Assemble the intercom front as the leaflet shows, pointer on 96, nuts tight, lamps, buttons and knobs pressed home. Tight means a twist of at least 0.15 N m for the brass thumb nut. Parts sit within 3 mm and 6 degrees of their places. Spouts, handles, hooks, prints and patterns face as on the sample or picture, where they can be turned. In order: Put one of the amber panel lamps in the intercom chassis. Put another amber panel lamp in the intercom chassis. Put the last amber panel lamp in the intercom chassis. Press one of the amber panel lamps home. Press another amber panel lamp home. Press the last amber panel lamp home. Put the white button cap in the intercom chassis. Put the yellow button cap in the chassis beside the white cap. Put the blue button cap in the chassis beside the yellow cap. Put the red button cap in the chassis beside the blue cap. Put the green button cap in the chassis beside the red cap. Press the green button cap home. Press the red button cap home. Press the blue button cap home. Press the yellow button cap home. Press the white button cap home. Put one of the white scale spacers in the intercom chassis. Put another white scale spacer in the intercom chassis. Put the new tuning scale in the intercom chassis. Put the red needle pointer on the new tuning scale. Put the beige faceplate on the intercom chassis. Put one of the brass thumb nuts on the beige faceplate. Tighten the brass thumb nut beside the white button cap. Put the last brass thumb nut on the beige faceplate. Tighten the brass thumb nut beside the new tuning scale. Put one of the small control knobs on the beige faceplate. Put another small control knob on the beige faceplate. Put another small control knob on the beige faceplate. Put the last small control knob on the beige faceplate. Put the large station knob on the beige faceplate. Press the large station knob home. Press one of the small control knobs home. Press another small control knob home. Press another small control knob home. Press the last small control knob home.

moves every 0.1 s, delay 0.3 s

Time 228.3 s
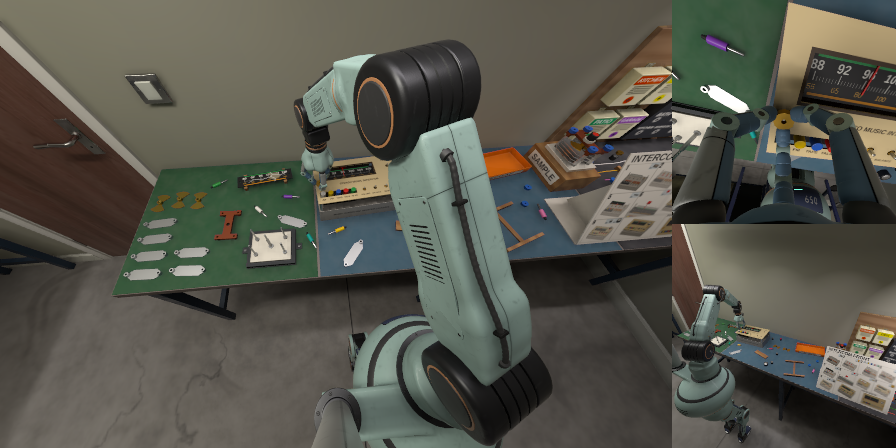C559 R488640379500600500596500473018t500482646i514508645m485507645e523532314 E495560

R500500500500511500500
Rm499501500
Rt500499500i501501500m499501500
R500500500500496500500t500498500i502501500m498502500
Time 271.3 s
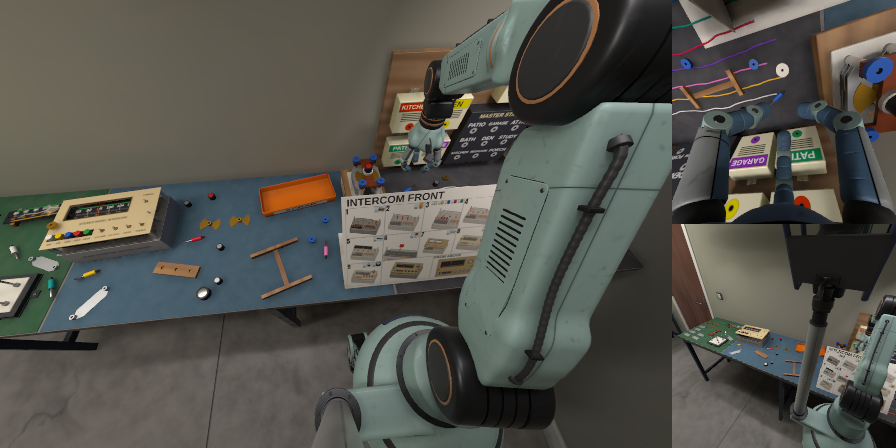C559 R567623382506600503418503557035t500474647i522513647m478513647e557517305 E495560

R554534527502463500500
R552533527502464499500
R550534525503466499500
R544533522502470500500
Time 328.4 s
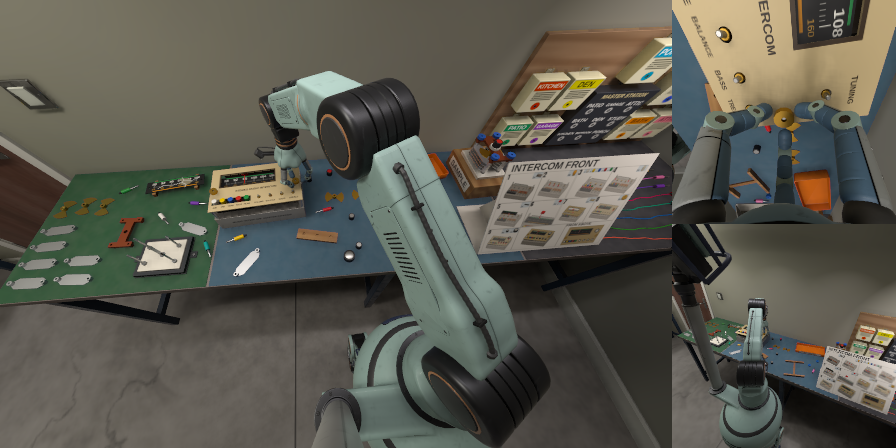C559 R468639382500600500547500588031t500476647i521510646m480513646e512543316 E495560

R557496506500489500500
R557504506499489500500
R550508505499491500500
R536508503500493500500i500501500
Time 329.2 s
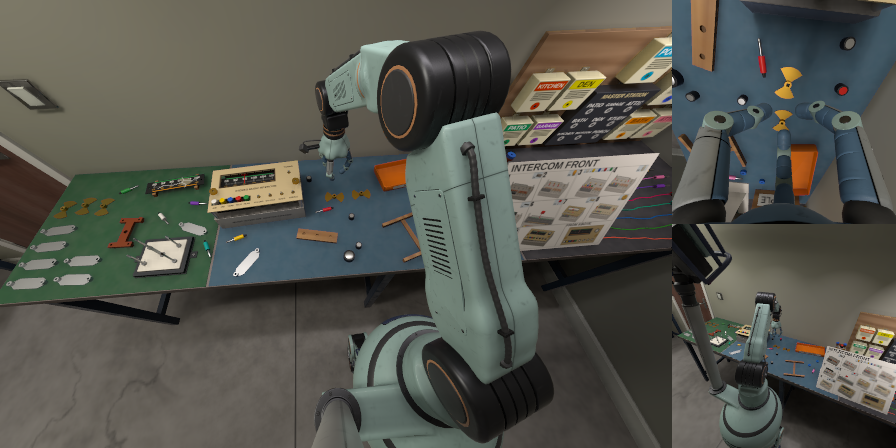C559 R502635386499600500526500597032t500476646i521512646m479512647e530530315 E495560

R500500500
hold
B500498500
B500492500
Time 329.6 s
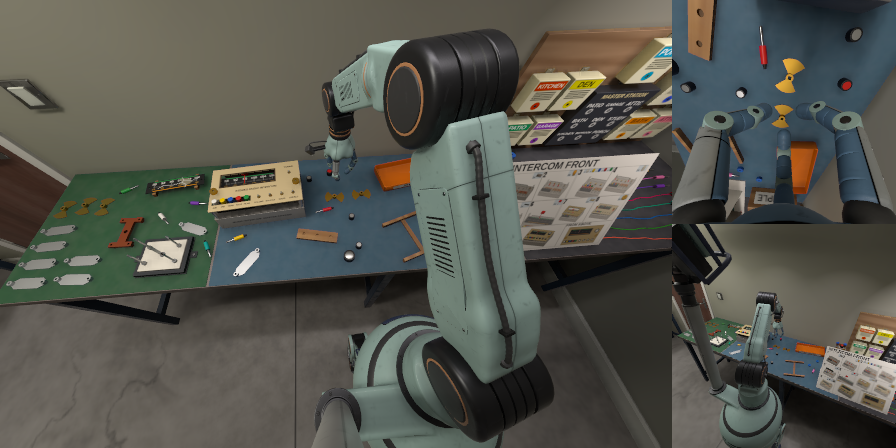C559 R505635386500600500524500597032t500476646i521512646m479512647e531530315 E495560

B500484499
B499476498
B499472498
B499470498
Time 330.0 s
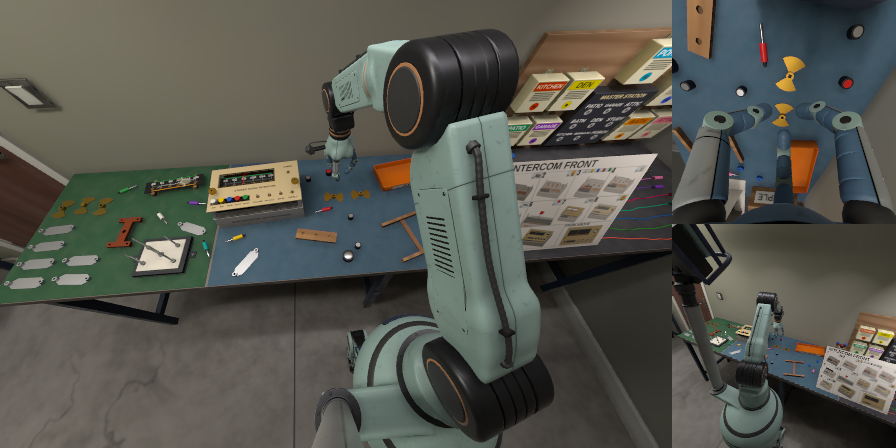C559 R505635386500600500524500597032t500476646i521512646m479512647e531530315 E495560

B499472499
B499477499
B500484499
B500492499
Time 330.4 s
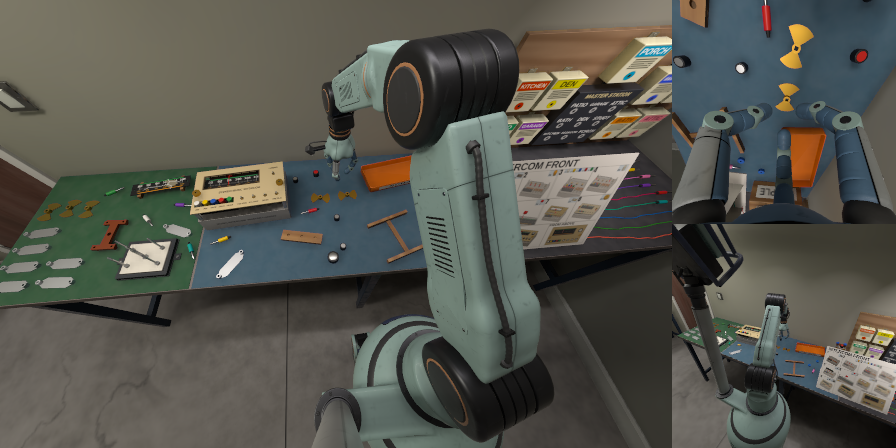C559 R505635386500600500524500597032t500476646i521512646m479512647e529530315 E495560

B500498500
B501497500
B502492500
B504487500
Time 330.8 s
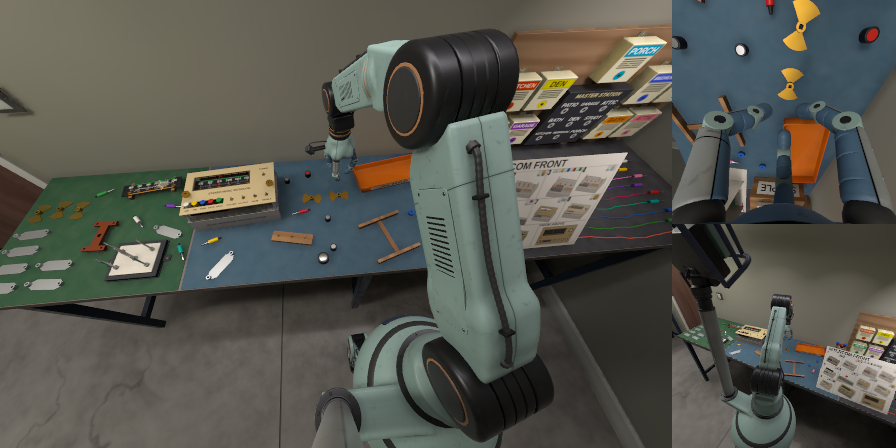C559 R505635386500600500524500597032t500476646i521512646m479512647e530530315 E495560

B505483500
B505480500
B506476500
B507473501
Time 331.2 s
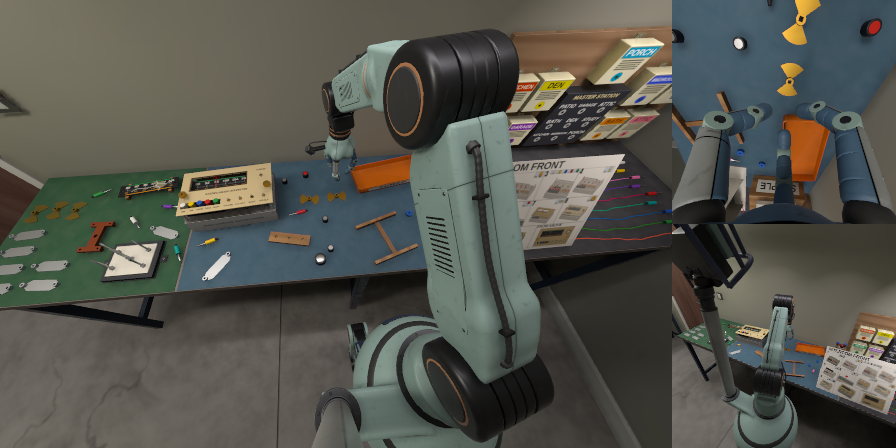C559 R505635386500600500524500597032t500476646i521512646m479512647e530530315 E495560

B508471501
B509469500
B509466500
B509465500
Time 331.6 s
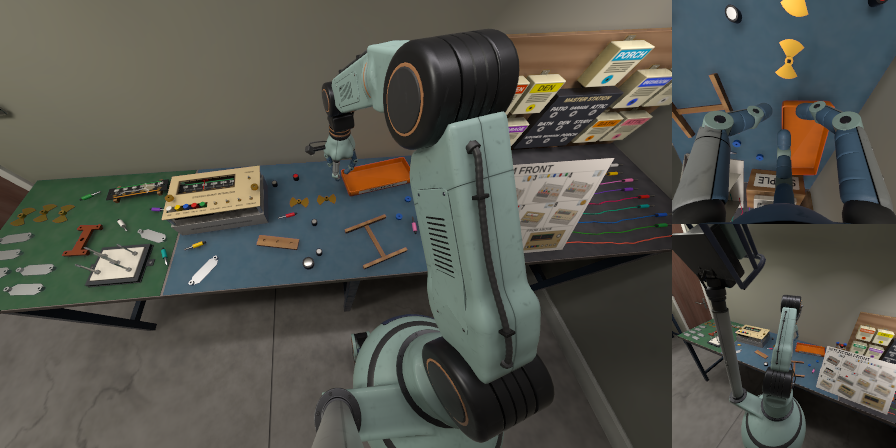C559 R505635386500600500524500597032t500476646i521512646m479512647e531530316 E495560

B510463500
B510462500
B510462501
B511462501
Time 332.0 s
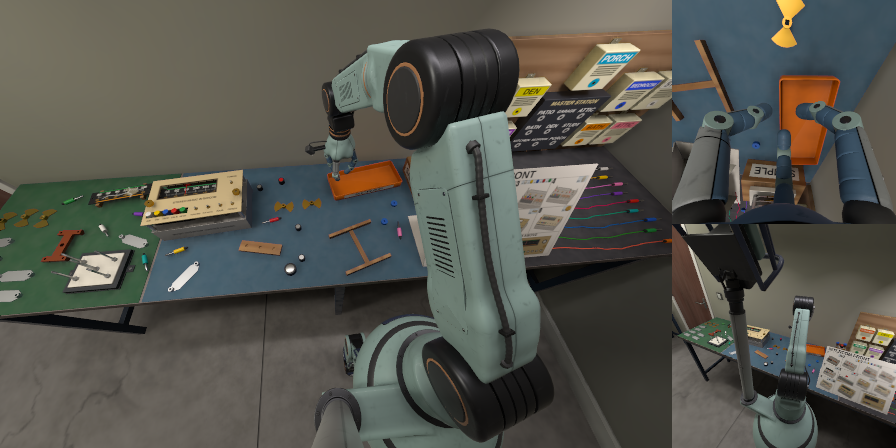C559 R505635386500600500524500597032t500476646i521512646m479512647e529530315 E495560

B510464500
B509465500
B509465500
B509467500
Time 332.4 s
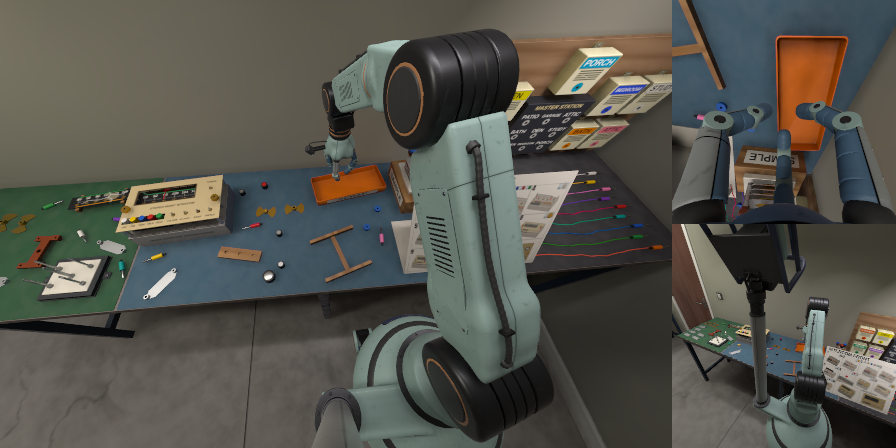C559 R505635386500600500524500597032t500476646i521512646m479512647e529530315 E495560

B509469500
B508472500
B507475500
B505479500
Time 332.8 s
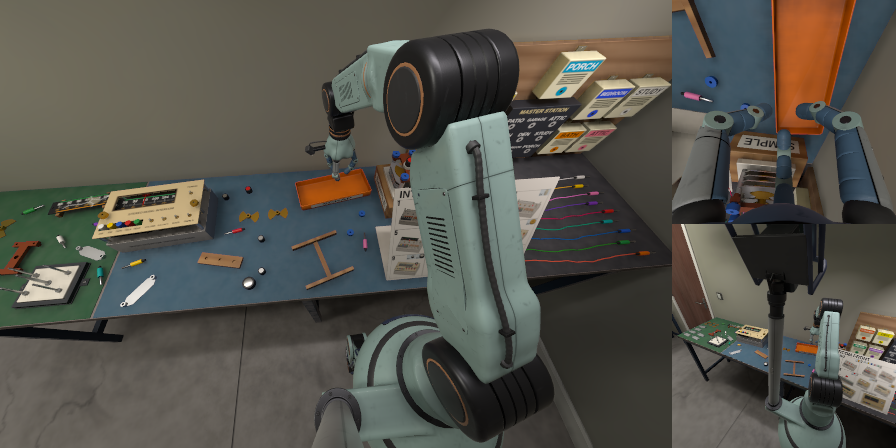C559 R505635386500600500524500597032t500476646i521512646m479512647e529530315 E495560

B504482501
B504486501
B503489500
B502493500
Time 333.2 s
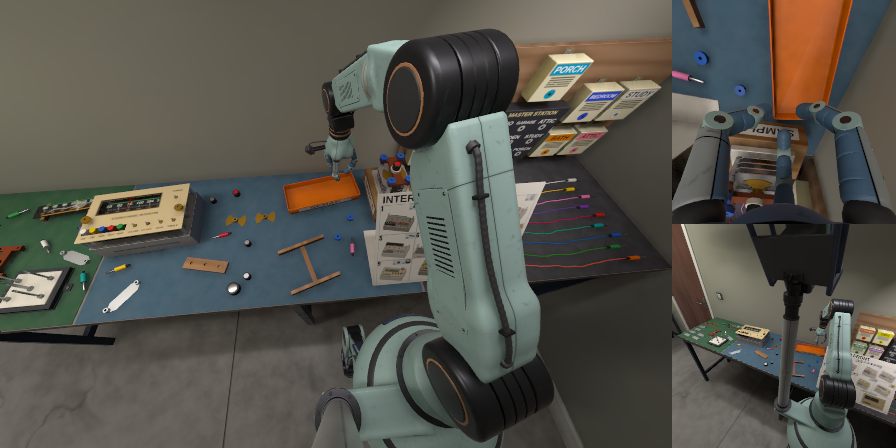C559 R505635386500600500524500597032t500476646i521512646m479512647e530530315 E495560

hold
hold
hold
hold
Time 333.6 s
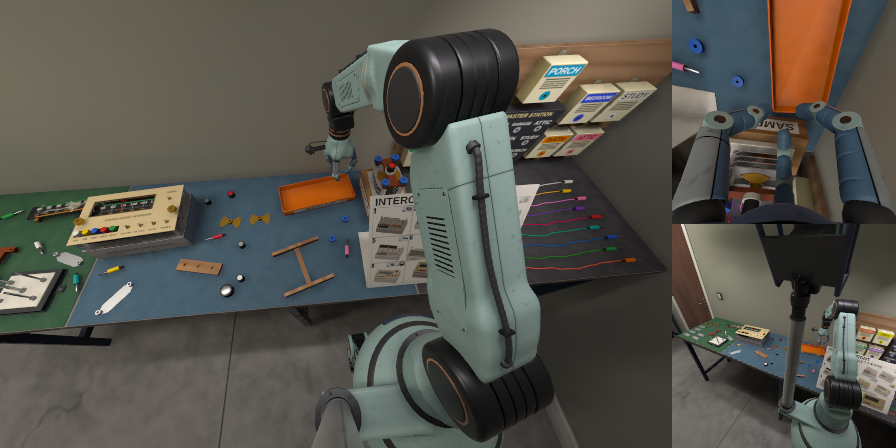C559 R505635386500600500524500597032t500476646i521512646m479512647e531530315 E495560

hold
R507496501500499500500
R515492501500497500500
R527485502500495500500
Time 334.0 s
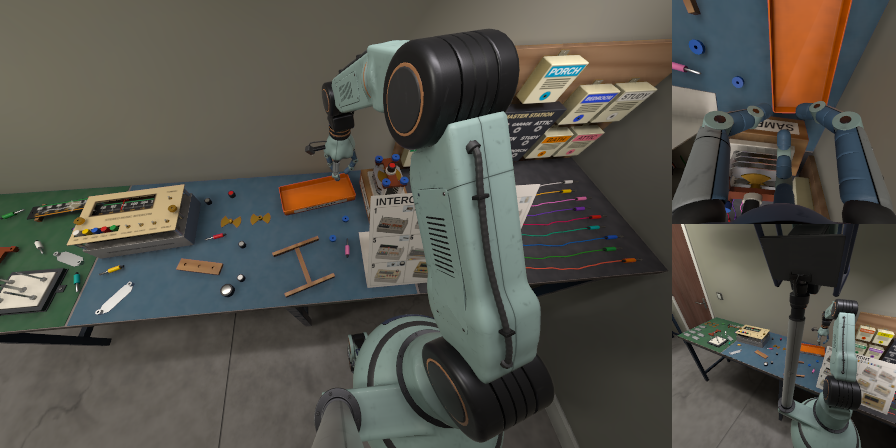C559 R505635386500600500524500597032t500476646i521512646m479512647e531530315 E495560

R539479504500493500500
R549473506500491500500
R556469506500489500500
R560471506499489500500
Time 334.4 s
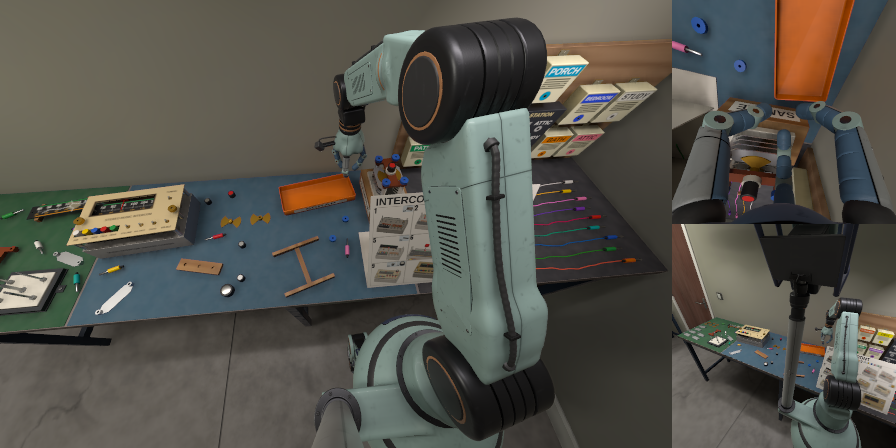C559 R514630387500600500518500598032t500476646i521512646m479512647e535528314 E495560

R562476507499489500500
R563484507500488500500
R564491507500488499500
R565497507500488499500
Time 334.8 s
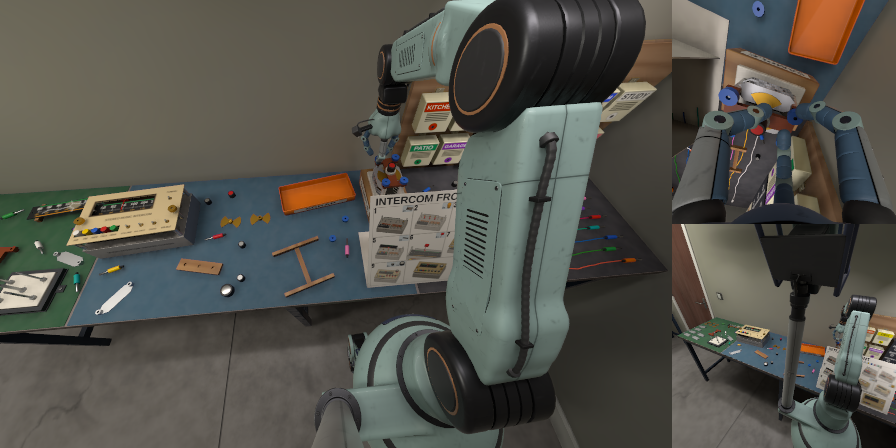C559 R539618390499600500502500600032t500476646i521512646m479512647e546522311 E495560

R565503507500488500500
R563511507500488500500
R559521506500489499500
R554532506501490499500
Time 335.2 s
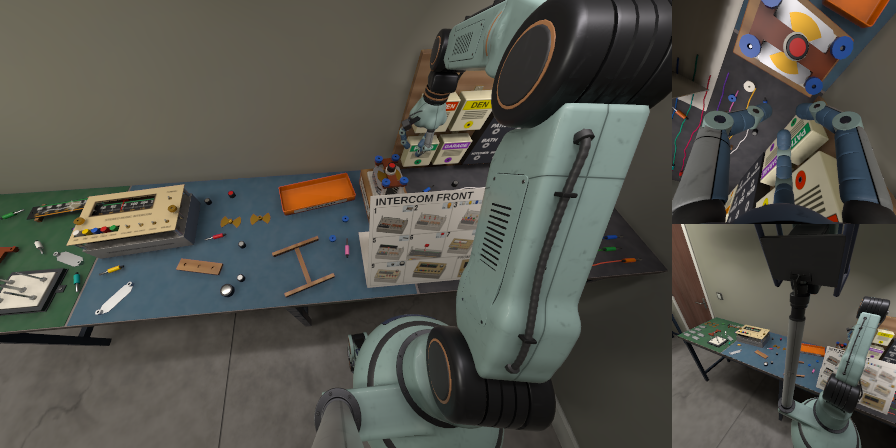C559 R567614393499600500484500599032t500476646i521512646m479512647e558522311 E495560

R550541505501491500500
R548545505500491500500
R547547505500491499500
R544548505501492499500
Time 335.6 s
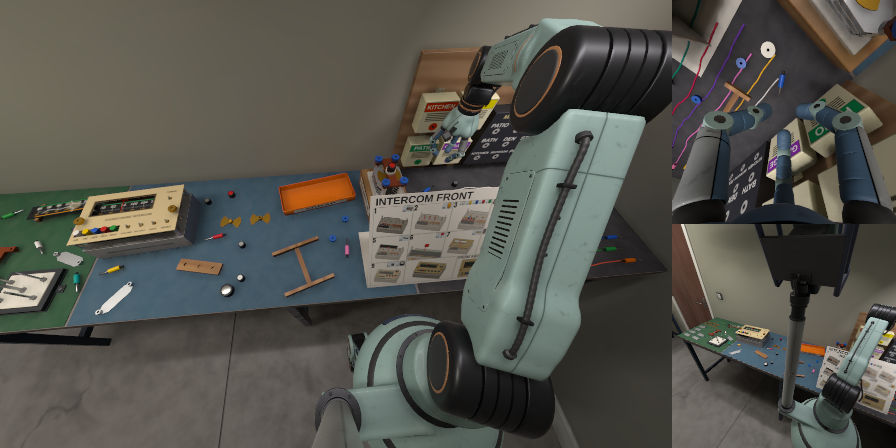C559 R593625395499600500468500595032t500476646i521512646m479512647e570530317 E495560

R538545504501493499500
R528537503501495499500
R518529502500496500500
R510519501
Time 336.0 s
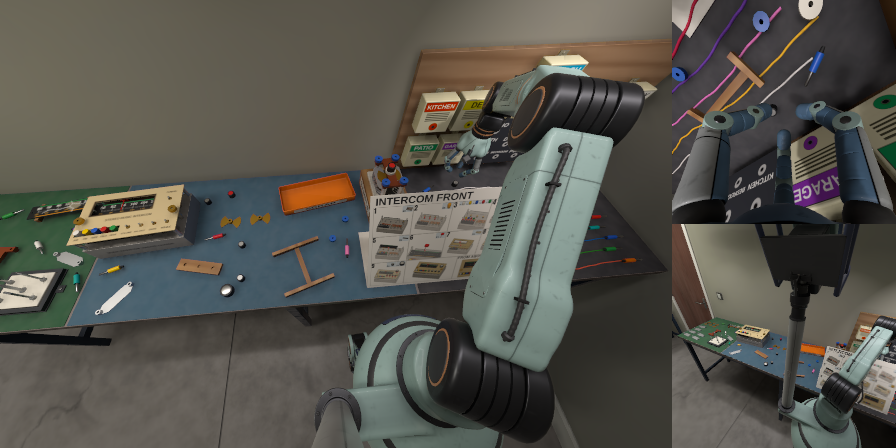C559 R613646397499600500456500590032t500476646i521512646m479512647e582545324 E495560

R503511501
R500504500501500499500
hold
hold
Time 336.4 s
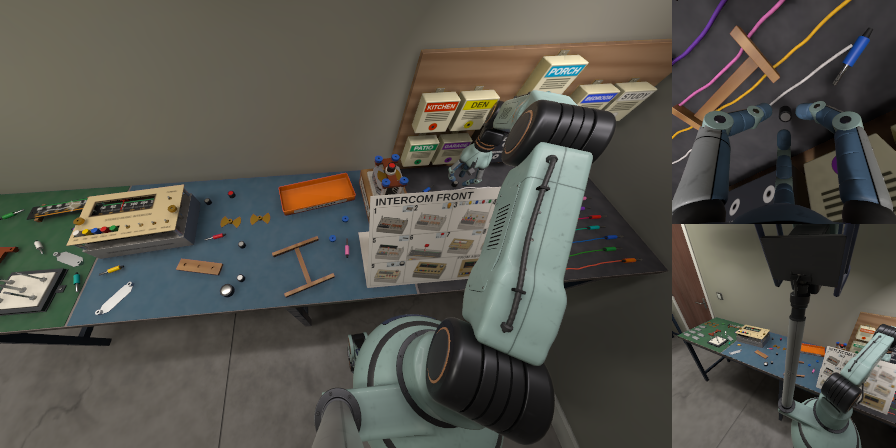C559 R621657398499600499451500587032t500476646i521512646m479512647e588556328 E495560

hold
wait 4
R502501504
R503502508
R504504509
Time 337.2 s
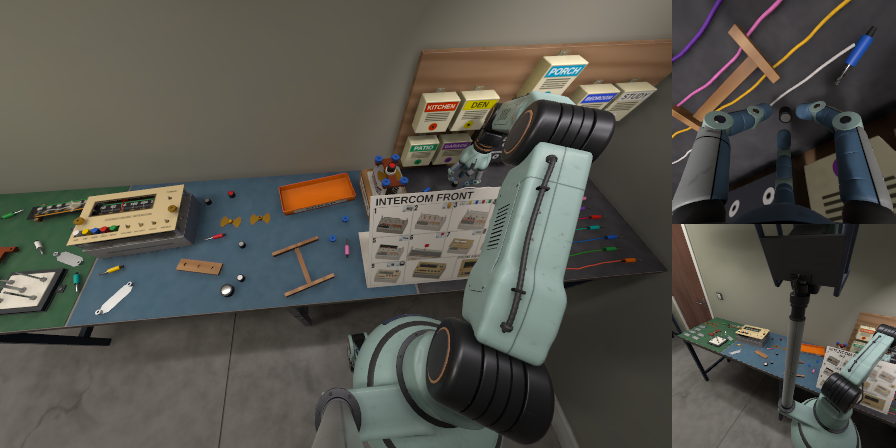C559 R621657398500600500451500587032t500476646i521512646m479512647e588556328 E495560

R505505510
R504505507
R502504505
R501502502
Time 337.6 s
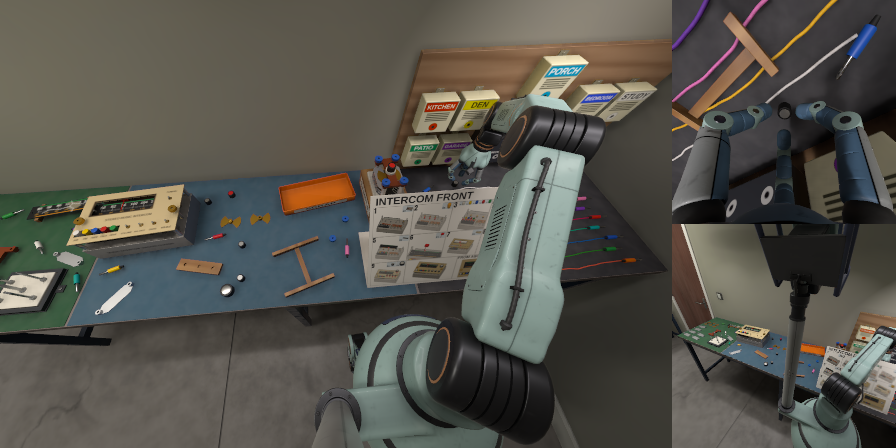C559 R622658401500600500451500587032t500476646i521512646m479512647e589560329 E495560

hold
hold
hold
hold
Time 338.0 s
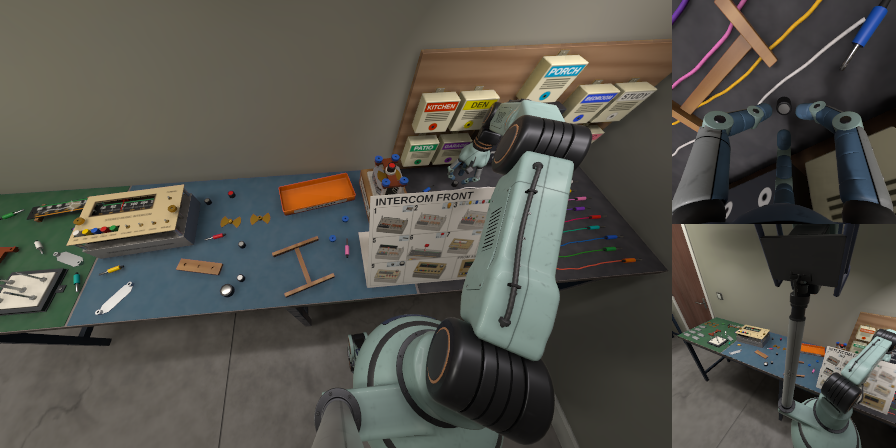C559 R623660403500600500451500587032t500476646i521512646m479512647e589564330 E495560

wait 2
R500504500
R500509500
R500515500
R499517500
R499514501
R500509500
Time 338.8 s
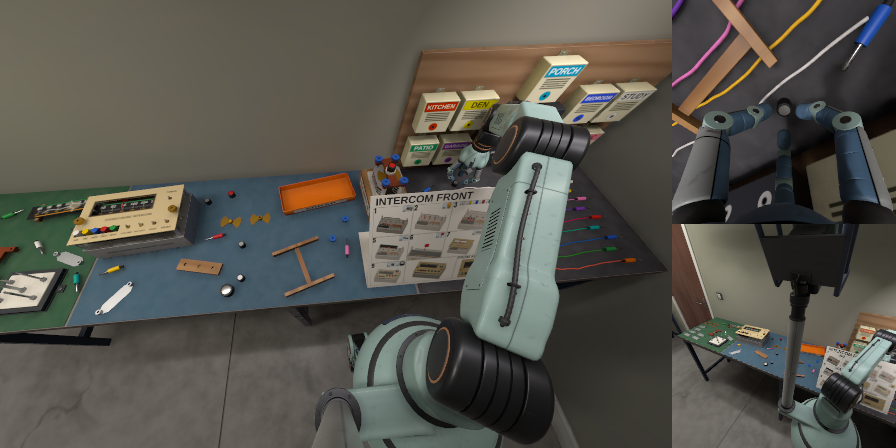C559 R623662403500600500451500587032t500476646i521512646m479512647e590565331 E495560

hold
hold
hold
hold
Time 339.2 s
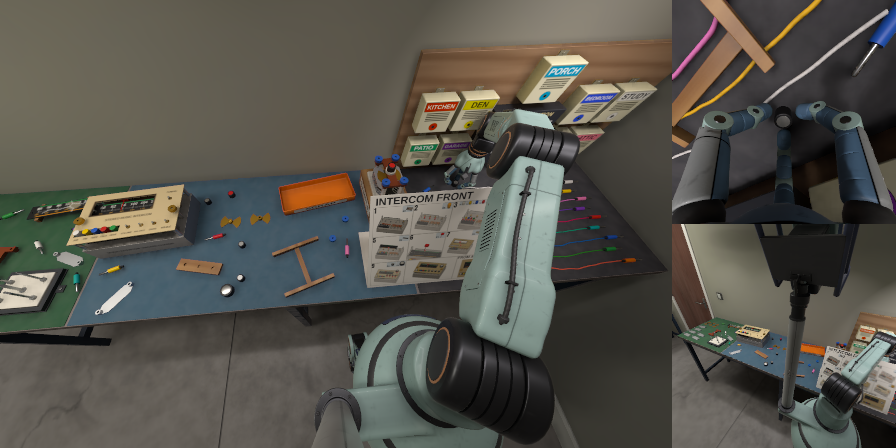C559 R623668403500600500451500587032t500476646i521512646m479512647e590569332 E495560

Rt500505500i496497500m504498500
Rt500510500i492495500
Rt500505500i497498500m504498500
Rt500505500i496498500m504497500
Rt500499500i501500500m504497500
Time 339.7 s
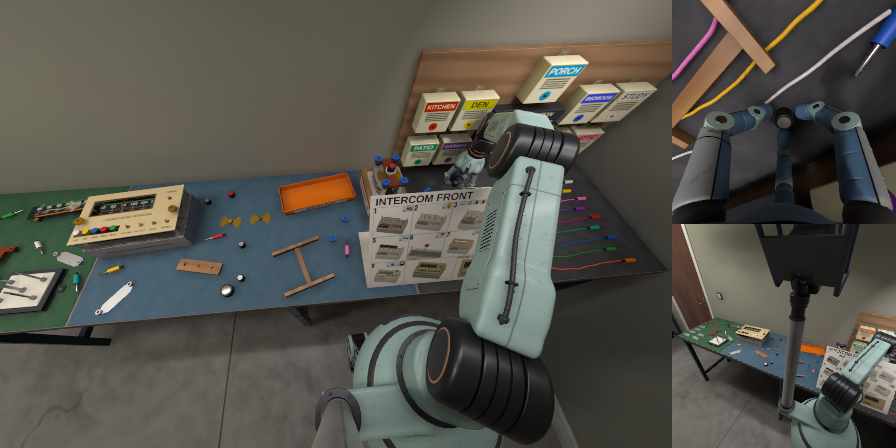C559 R623668403500600500451500587028t500479646i519511646m481511647e590569332 E495560

Rt500501500i499499500m501499500
Rt500505498i493496497m506497497
Rt500510495i488493494m510495494
Rt500510495i488493493m511494493
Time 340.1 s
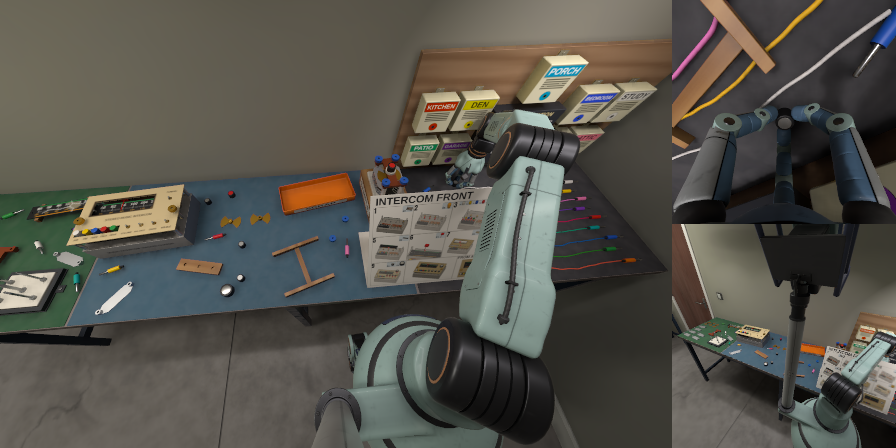C559 R623668403500600500451500587020t500483647i516509647m485509647e590569332 E495560

hold
Ri488493494m510494495
Ri488493494m510494495
Rt500509496
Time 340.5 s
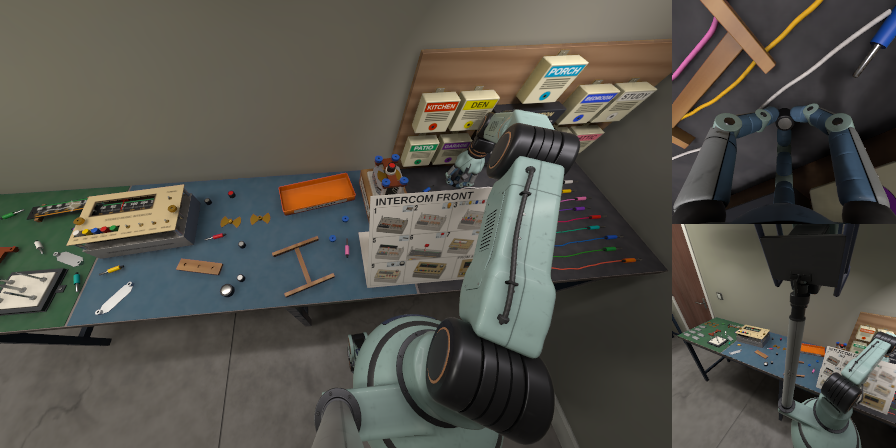C559 R623668403500600500451500587017t500485646i515509646m486508646e590569332 E495560

Ri487492493m511493494
R500498500
R499492500t500510495m512493494
R496485499500501500500
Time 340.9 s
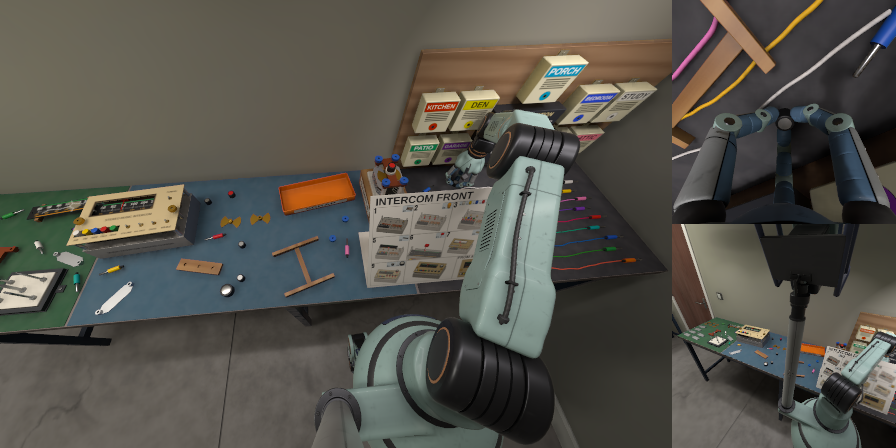C559 R623668403500600500451500587017t500485646i515509646m486508646e590569332 E495560

R488476496500503500500t500511495i486492492m513493493
R479468493500504500500i486491492
R467463489500506500500
R457459485499509500500t500512494i485490491m514492492
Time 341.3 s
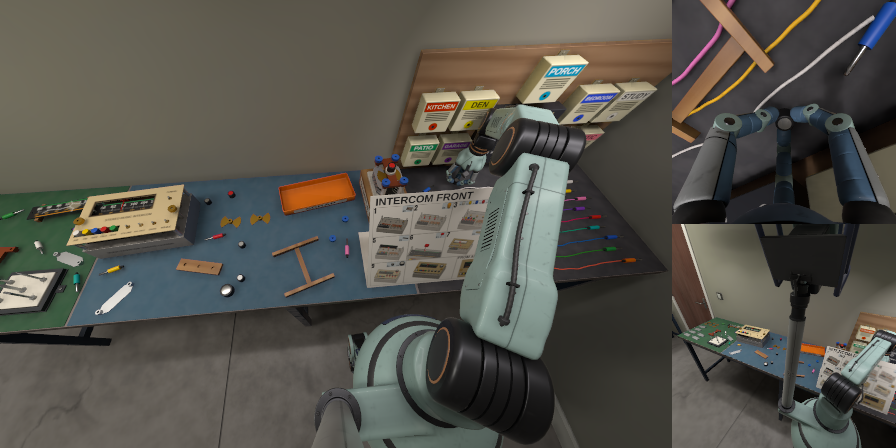C559 R621663403500600500453500588016t500485646i514508646m486508646e589566331 E495560

R451457482499510500500i484490491m515492492
R448457482499510500500
R446456482499511501500
R446456482499511501500
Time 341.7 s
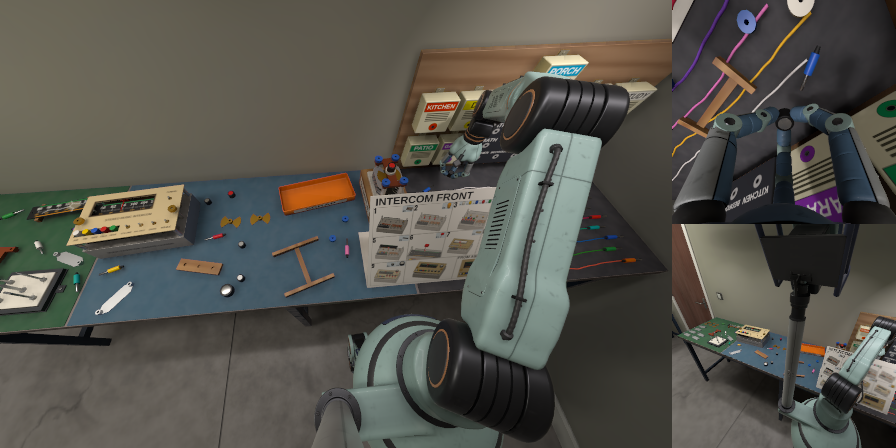C559 R606646397501600500462500593016t500485646i515508646m486508645e581547326 E495560

R446458481499511500500
R446461481499511500500
R443468481499511501500
R440477480499512501500
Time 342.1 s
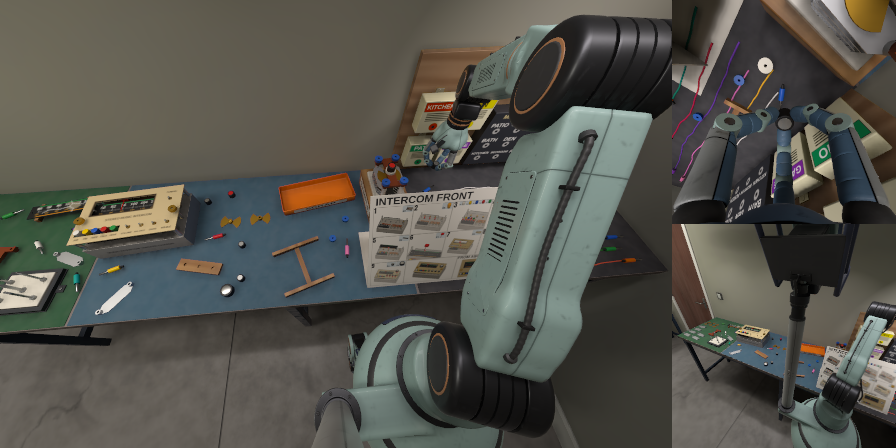C559 R582627389501600500478500598016t500485646i514508646m486508645e567527315 E495560

R437488479500513500500
R436496479500513500500
R440502480499512501500
R450504483499510501500
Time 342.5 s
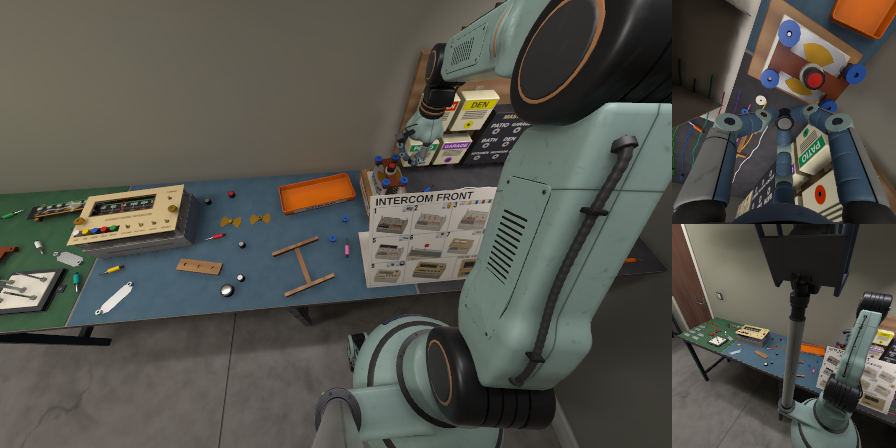C559 R557615380501600500495500600016t500485646i514508646m486508645e556516303 E495560

R465505488500507501500
R478503493500504501500
R490502497
R497501499
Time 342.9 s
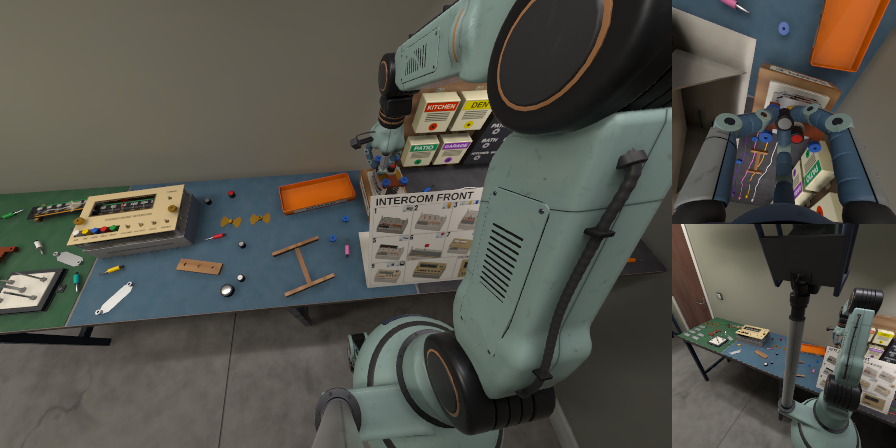C559 R533616372501600500512500599016t500485646i515508646m486508645e547512297 E495560

R500500500
hold
hold
B499502500
B498506500
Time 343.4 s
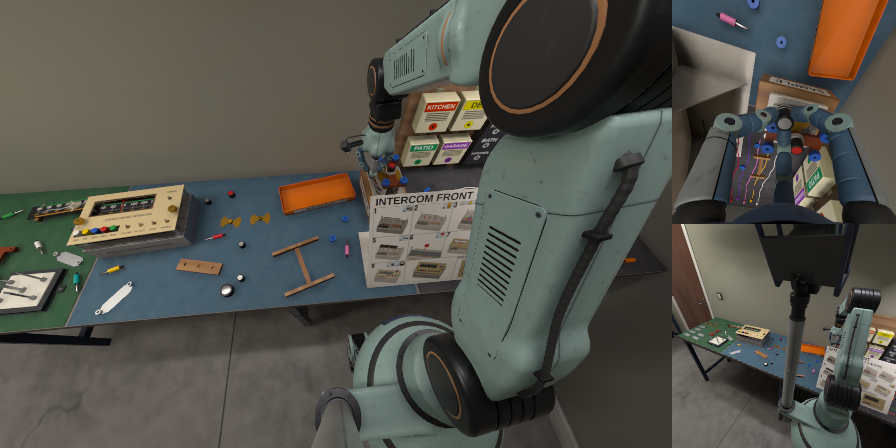C559 R529617371500600500515500599016t500485646i514508646m486508645e545512297 E495560

B497511500
B496515500
B495519500
B494522501
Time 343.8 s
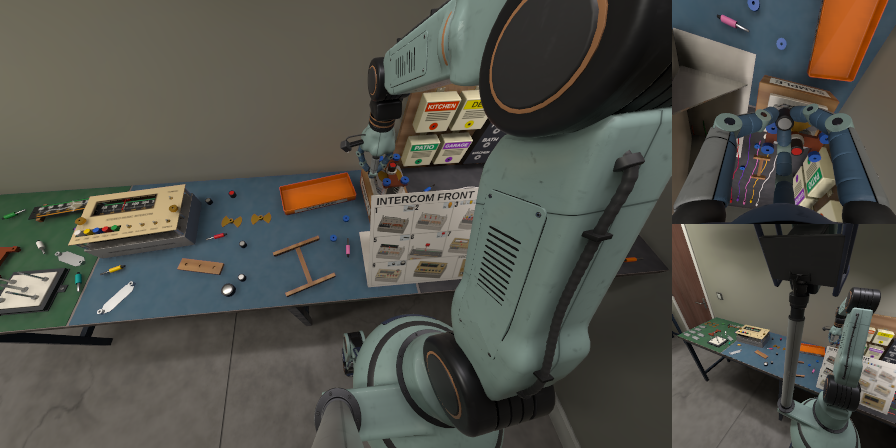C559 R528617371499600500515500599016t500485646i514508646m486508645e545512297 E495560

B493525501
Ri484490490m514491492 B492528500
B491531500
B490533500
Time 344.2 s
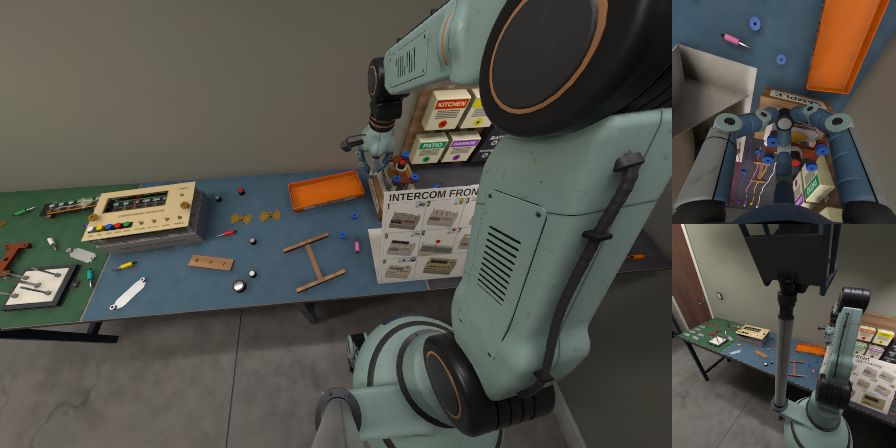C559 R528617371500600500515500599016t500485646i514508646m486508645e544512297 E495560

B490535501
B490537501
B489538500
B489537500
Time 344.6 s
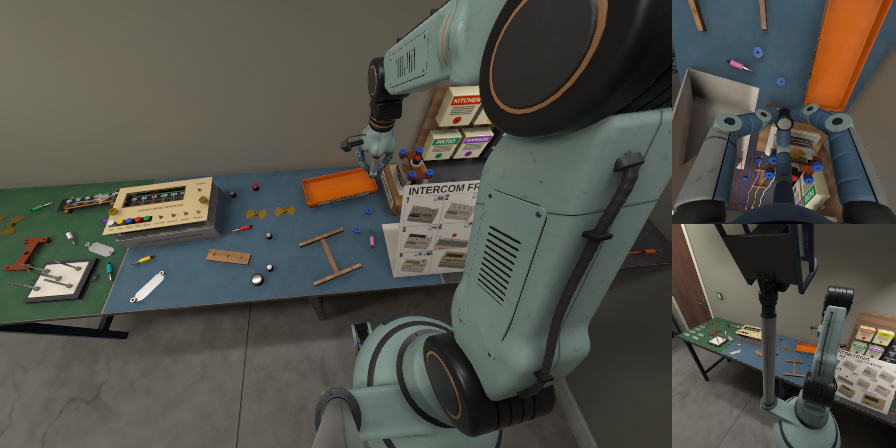C559 R529617371500600500515500599016t500485646i514508646m486508645e546512297 E495560

B490537501
B490537501
B490535500
B490534500
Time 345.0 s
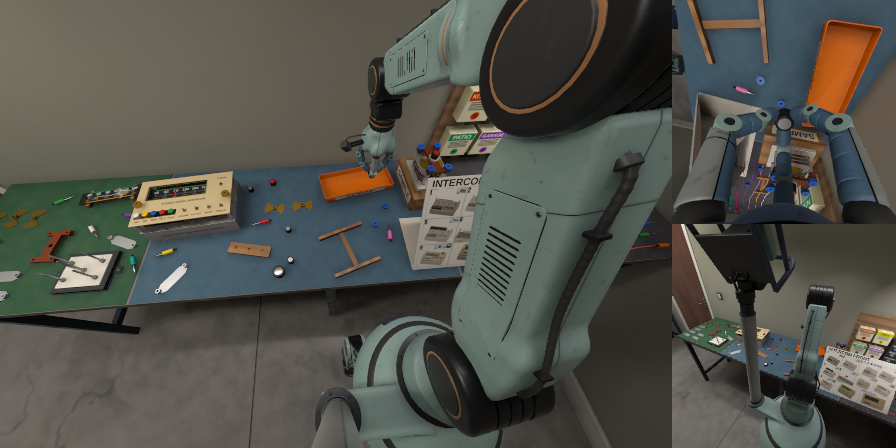C559 R529617371500600500515500599016t500485646i514508646m486508645e547512298 E495560

B491532500
B492529501
B492525501
Rt500513493m514493492 B493523500
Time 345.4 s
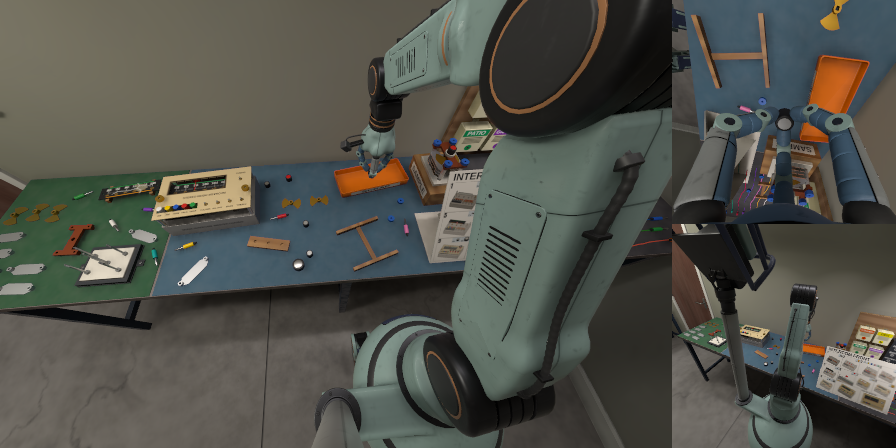C559 R529617371500600500515500599016t500485646i514508646m486508645e546512297 E495560

B494520500
B496515500
B497511500
B498507500
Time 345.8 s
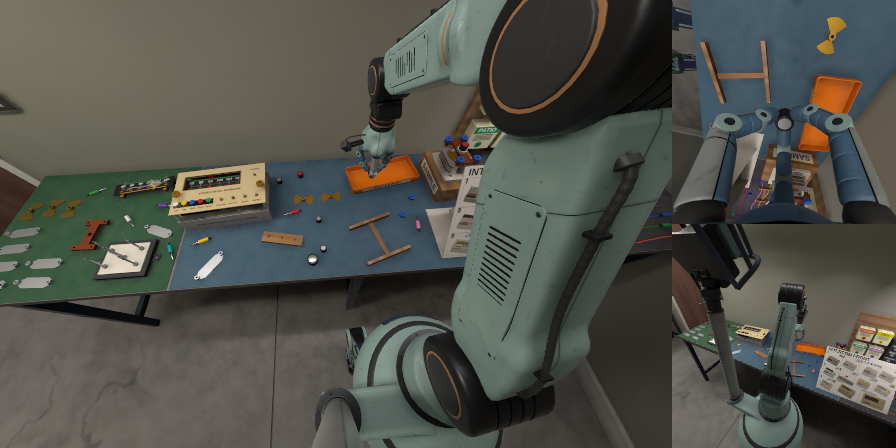C559 R529617371500600500515500599016t500485646i514508646m486508645e546512297 E495560

B499504500
B500505500
B500511500
B500519500
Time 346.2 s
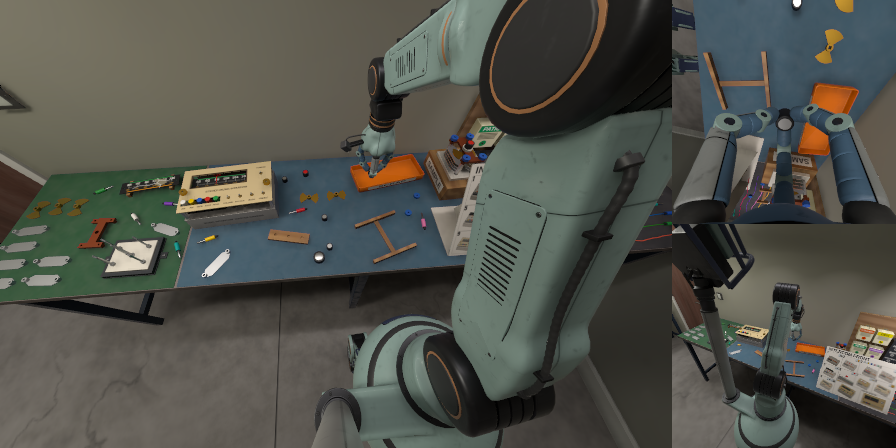C559 R529617371500600500515500599016t500485646i514508646m486508645e545512297 E495560

B500526500
B500529500
B500528500
B500525500
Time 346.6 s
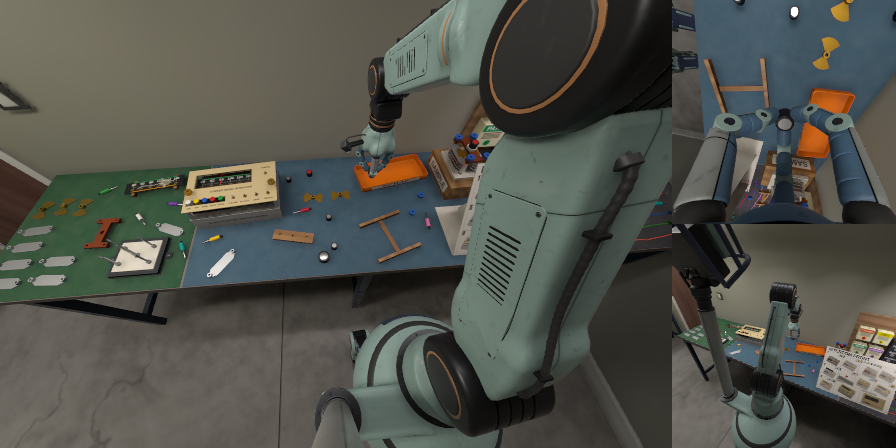C559 R528617371499600500514500599016t500485646i514508646m486508645e545512297 E495560

B500518500
B500509500
B500503500
B500503500
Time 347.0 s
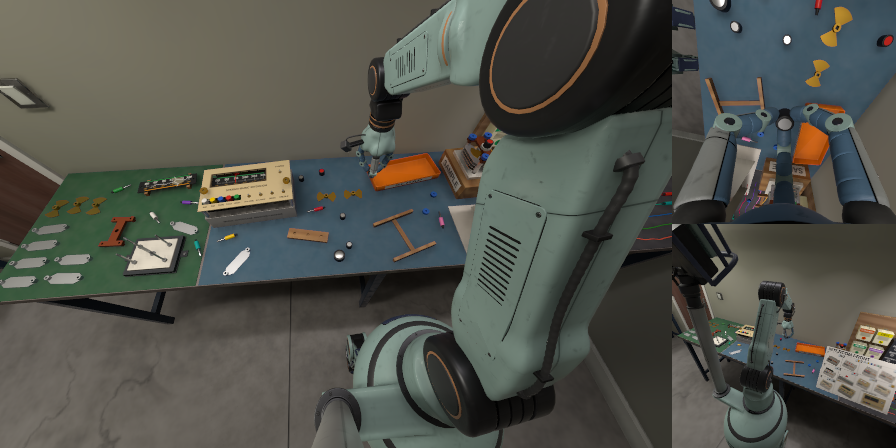C559 R529617371500600500515500599016t500485646i514508646m486508645e546512297 E495560

B501507500
B502513500
B502518500
B502521500
